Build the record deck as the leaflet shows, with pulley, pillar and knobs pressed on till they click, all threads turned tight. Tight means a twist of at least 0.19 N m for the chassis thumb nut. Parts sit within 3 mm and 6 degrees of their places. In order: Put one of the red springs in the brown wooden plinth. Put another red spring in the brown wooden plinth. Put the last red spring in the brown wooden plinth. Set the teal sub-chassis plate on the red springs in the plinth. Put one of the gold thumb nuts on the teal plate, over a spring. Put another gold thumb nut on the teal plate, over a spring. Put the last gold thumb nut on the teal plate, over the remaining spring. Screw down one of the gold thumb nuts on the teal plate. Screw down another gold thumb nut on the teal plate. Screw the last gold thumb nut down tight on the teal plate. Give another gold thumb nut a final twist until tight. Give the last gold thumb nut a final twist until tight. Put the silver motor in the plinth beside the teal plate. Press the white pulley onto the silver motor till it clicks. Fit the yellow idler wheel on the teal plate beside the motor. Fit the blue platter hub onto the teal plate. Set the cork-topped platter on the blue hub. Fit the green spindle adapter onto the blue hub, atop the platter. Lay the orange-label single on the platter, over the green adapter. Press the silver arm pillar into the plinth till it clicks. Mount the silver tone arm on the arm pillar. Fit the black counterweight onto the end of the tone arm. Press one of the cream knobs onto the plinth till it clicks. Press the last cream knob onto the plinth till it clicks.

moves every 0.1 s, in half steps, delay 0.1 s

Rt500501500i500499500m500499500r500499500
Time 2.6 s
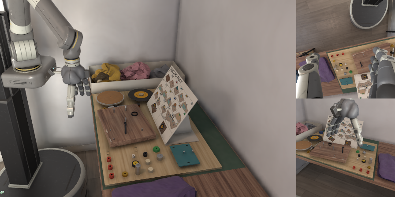C530 R426652513500600500506500600152t500408676i530590678m500590678r470590678e361538572

R505508497500506500500t500509500i500491500m500491500r500491500
R512520489500514500500t500512500i500488500m500488500r500488500
R519530482500522500500t500511499i500489499m500489499r500489499
R524536478500526500500t500508499i500490499m500490499r500490499
R524538478500528500500t500507500i500489500m500489500r500489500
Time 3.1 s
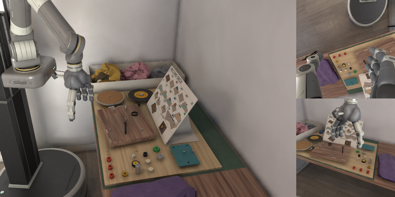C530 R429657510500600500518500598134t500420676i530577678m500577678r470577678e364540569

R526538478500528500500t500506500i500488500m500488500r500488500
R524538478502528498500t500507500i500488500m500488500r500488500
R526540480500528498500t500507499i500488500m500488500r500488500
R526540478500530500500t500508499i500488500m500488500r500488500
R526538478500530500500t500509499i500488500m500488500r500488500
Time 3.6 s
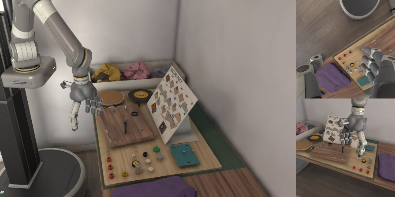C530 R437669503500600501547499588104t500430676i530558678m500558678r470558678e375548559

R524538478500528498500t500510500i500488500m500488500r500488500
R522538479500528498500t500510500i500488500m500488500r500488500
R526538478500528498500t500511500i500488500m500488500r500488500
R526540478500530498500t500511500i500488500m500488500r500488500
R524540478500530498500t500511500i500488500m500488500r500488500
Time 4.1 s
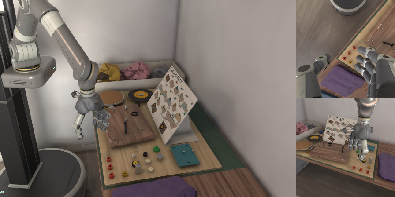C530 R444680497501600502570498572072t500444676i530540678m500540678r470540678e383556553

R524538480500528498500t500512500i500488500m500488500r500488500
R526538478500528498500t500512500i500489500m500489500r500489500
R526538478500528500500t500512500i500495500m500495500r500495500
R524538478500528500500t500512500i500496500m500496500r500496500
R524538478500528498500t500512500
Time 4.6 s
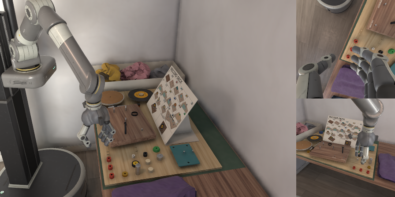C530 R451690491502600502587498550043t500460676i530527678m500527678r470527678e391566548

R524538478500528498500t500512500
R526540478500530498500t500510497i500493498m500493498r500493498
R526540480500530498500t500503500i500499500m500499500r500499500
R524538478498528498500t500508498i500496499m500496499r500496499
R524538478498528498500t500519494i500492498m500492498r500492498
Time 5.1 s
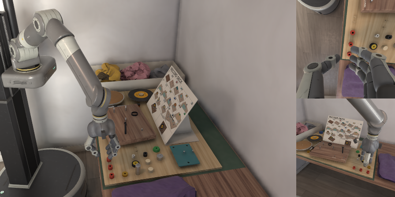C530 R458701485503600501597497524027t500472675i530523677m500523677r470523677e399578544

R526538478500528498500t500500501i500503501m500503501r500503501
R524538478500528498500
R522534481500526498500
R517526486500520498500
R510516492498512498500i500501500m500501500r500501500
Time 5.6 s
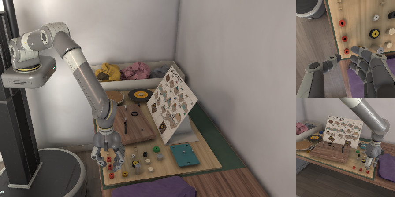C530 R464710480504600501600496501028t500474675i530525678m500525678r470525678e404588541

R505508495498506500500
R502502498500502500500
R500502500
hold
hold
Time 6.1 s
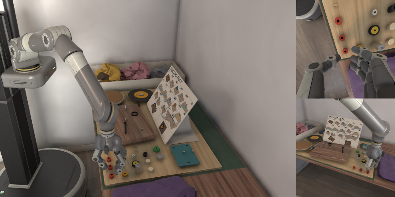C530 R465712479504600500600496496030t500473676i530526678m500526678r470526678e405591541

R500518502
R498536502
R498546502
R500544502
R500536502
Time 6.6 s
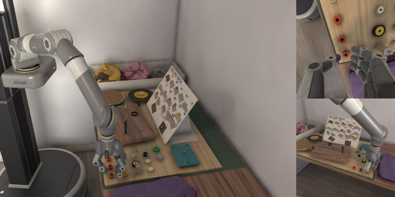C530 R465720480504600500600496497030t500473676i530526678m500526678r470526678e406595540

R500522500
hold
hold
hold
R500500500
Rt500504500i500495500m500495500r500495500
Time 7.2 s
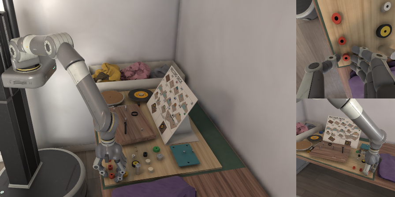C530 R465724480504600500600496497030t500473676i530526678m500526678r470526678e407598539

Rt500505500
Ri500495500m500495500r500495500
Rt500505500i500495500m500495500r500495500
Rt500505500i500495500m500495500r500495500
Ri500495500m500495500r500495500
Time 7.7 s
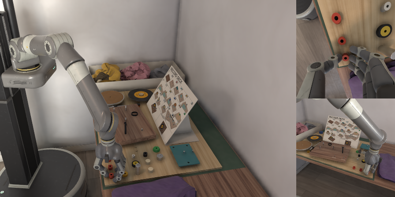C530 R465724480504600500600496497018t500478676i530518678m500520679r470518678e407598539

Rt500499500i500495500m500500499r500495500
Ri500495500m500500499r500495500
Ri500495500r500495500
Ri500494500r500494500
Ri500494500r500494500
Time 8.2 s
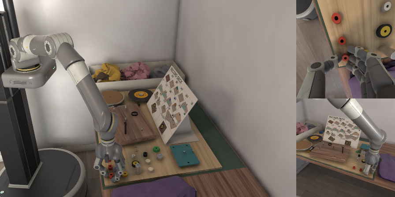C530 R465724480504600500600496497019t500477676i530512678m500520678r470512678e407598539

Rt500503499i500499499r500499499
Rt500508498i500498499m500496499r500498499
Rt500512496i500497498m500493498r500497498
Rt500512496i500496498m500492498r500496498
Ri500496498m500491497r500496498
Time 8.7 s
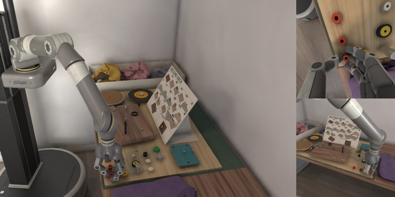C530 R465724480504600500600496497016t500481675i530507677m500520678r470507677e407598539

Rt500508497m500489496
hold
Rm500488496
hold
R500496500
R500480500
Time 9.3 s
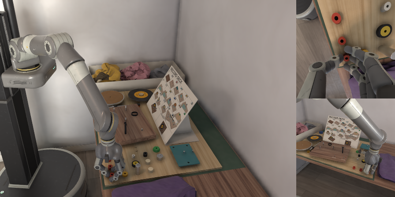C530 R465724480504600500600496497015t500483675i530504676m500521679r470504676e407598539

R499462504
R495450522
R487444544
R483442573
R480442596
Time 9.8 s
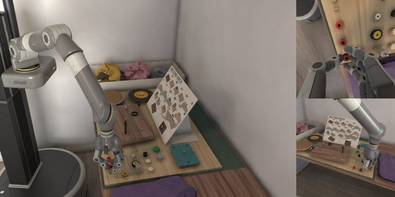C530 R463712486504600500600496496015t500483675i530504676m500521679r470504676e404582546

R481448611
R486454616
R493460620
R500464621
R508470621
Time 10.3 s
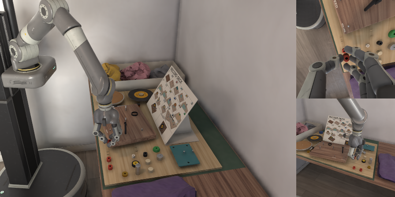C530 R460700514505600499600495496015t500483675i530504676m500521679r470504676e400564561

R514474622
R523480622
R528486621t500506498m500487496
R535496615
R540504608
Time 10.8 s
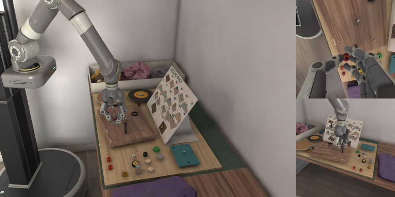C530 R465693551504600500600496496015t500482675i530504676m500521679r470504676e400554582

R539516594
R535526576
R528534551
R517538531
R507530515
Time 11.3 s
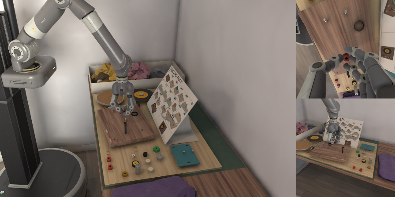C530 R474699571504600500600496497015t500482675i530504676m500521679r470504676e407557590

R503518505
R500508502
R500504500
hold
R500500500
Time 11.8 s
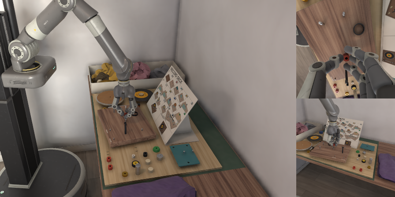C530 R475704573504600500600496497015t500482675i530504676m500521679r470504676e410560590

hold
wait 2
R498502500500500498500
R496506501498500492500
R495510503500500490500
R496510501
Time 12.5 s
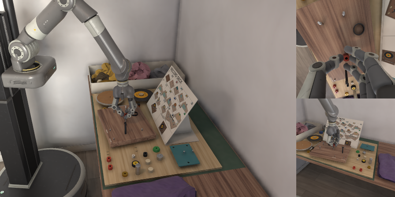C530 R474705573508600500600492497015t500482675i530504676m500521679r470504676e409559590

R500510498500502498500
R502512500
R500512500m500487495
R498510500
R500510500
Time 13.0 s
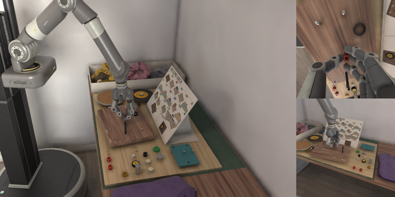C530 R474708573509600499599491496015t500482675i530504676m500520679r470504676e410561589

R500512500
R500512500
R500510500
R500510500
R498512500
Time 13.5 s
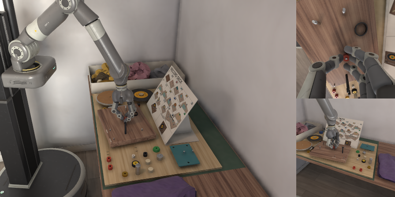C530 R474711573509600499599491496015t500482675i530504676m500520678r470504676e411562589

R500512500
R500510500
R500510500
R498510500
R498508500
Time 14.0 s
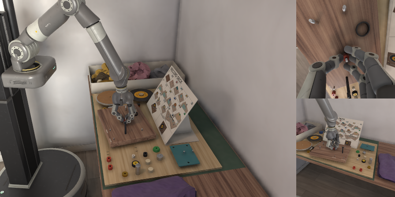C530 R474714573509600499599491496015t500482675i530504676m500520678r470504676e413564588

hold
hold
R500500500
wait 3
Rt500504499m500491497
Rt500501500m500498499
Rt500499500i500501500m500501500r500501500
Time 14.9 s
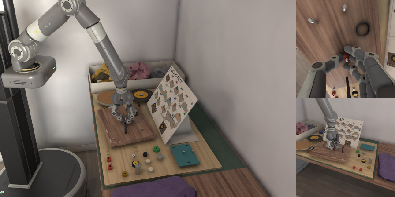C530 R474714573509600499599491496015t500482675i530504676m500521678r470504676e413564588

Rt500497500i500503500m500502500r500503500
Rt500496500i500504500m500503500r500504500
Rt500494500i500508501m500505500r500508501
Rt500488501i500517502m500507500r500517502
Rt500487501i500516502m500503500r500516502
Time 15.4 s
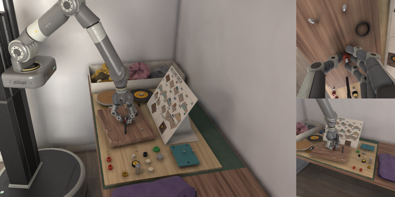C530 R474714573509600499599491496026t500477675i530513676m500527679r470513676e413564588

Rt500487501m500499500r500512502
Rt500490501i500506501r500506501
Rm500498499
R498504500t500494501
R498500500i500501500r500501500
R498480500t500496501
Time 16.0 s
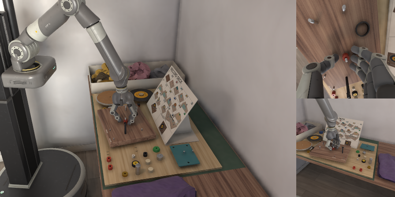C530 R474714573509600499599491496035t500467675i530525678m500526678r470525678e413564588

R500452498t500498501
R500422492t500506500
R497412478500504500500t500508500
R493422448500510500500
R487444421500514502500
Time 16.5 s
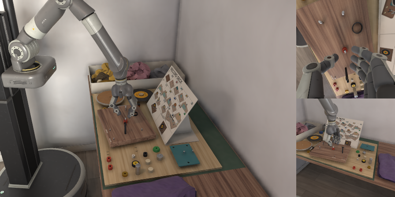C530 R474699571510600499599490495035t500468676i530525678m500526678r470525678e405556590

R485472393501518504500
R483494377501522504500
R480514373501524504500
R480526373500524502500
R481536377500522502500
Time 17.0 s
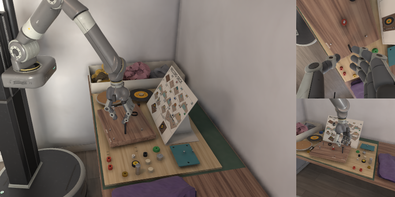C530 R469694539506600498596493474031t500472676i530525678m500526678r470525678e403558575

R481542377500522502500
R481548383500522502500
R482550389500520500500
R485550401500518500500
R488548417498516500500
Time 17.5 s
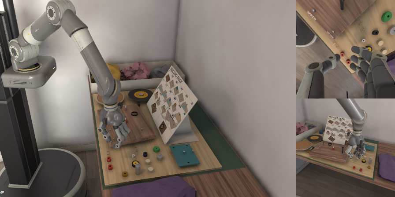C530 R464705509504600499590496457031t500472676i530525678m500526678r470525678e407570561

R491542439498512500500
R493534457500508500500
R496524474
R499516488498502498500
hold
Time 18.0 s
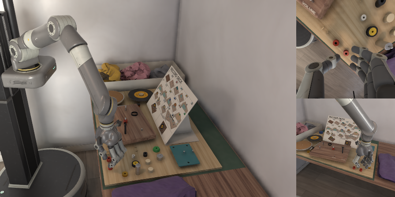C530 R462715493503600499585497448031t500472676i530525678m500526678r470525678e409583551

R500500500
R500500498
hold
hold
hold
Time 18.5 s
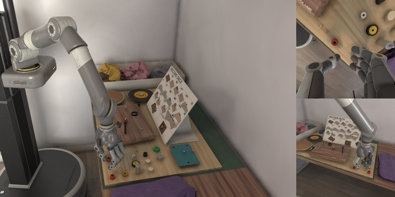C530 R462716493503600498585496448031t500472676i530525678m500526678r470525678e409583551

R503498487500490500500
R507500474500482500500
R509500465500478500500
R509500467500476500500
R507500474500482500500
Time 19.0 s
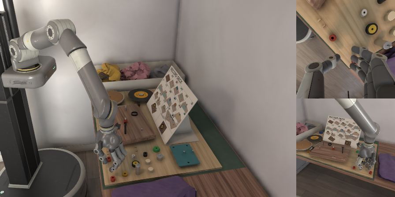C530 R463716487504600498592496460031t500472676i530525678m500526678r470525678e408588546

R505500485500490500500
R503500493500496500500
hold
hold
hold
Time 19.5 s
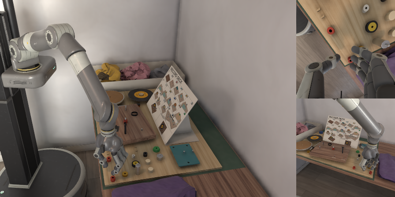C530 R464716484504600499594496466031t500472676i530525678m500526678r470525678e408590545

hold
R501500496500484500500
R502500491500464500500
R503500485500442500500
R504500483500424500500
R506500480500414500500
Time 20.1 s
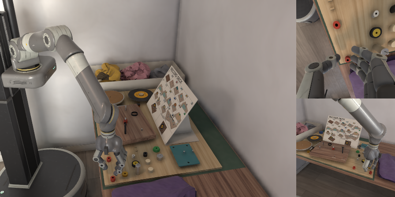C530 R465716481504600500600496508031t500472676i530525678m500526678r470525678e405592540

R505500478500410500500
R505500478500414500500
R504500483500424500500
R503500487500440500500
R504500489500454500500
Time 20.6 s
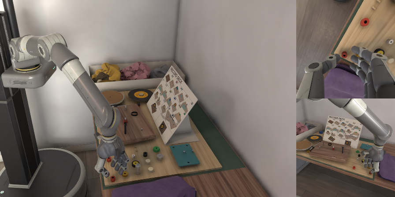C530 R466716476502600503568496573031t500472676i530525678m500526678r470525678e401599533

R503500493500468500500
R501500496500482500500
R500500498500492500500
hold
hold
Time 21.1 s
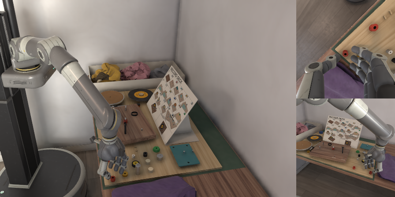C530 R467716475502600503555496584031t500472676i530525678m500526678r470525678e401601532

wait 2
R502508500500494500500
R502520498500490500500
R500530500500492500500
R500532500
R500524500
